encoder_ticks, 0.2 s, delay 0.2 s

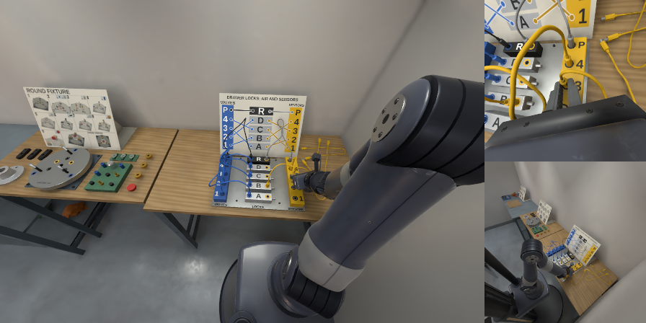R joints 22 23 129 102 28 -138, 430 -44 68, 64 23 -74, 34 -94 0, 13. Torso joints 503. Base. Camera 16 158 663, 63 4 -78, 6 -100 0
2303,2314,3514,3212,2361,482,13,503,0,0,2048

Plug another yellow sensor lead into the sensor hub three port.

2303,2321,3514,3220,2361,473,0,502,0,0,2048
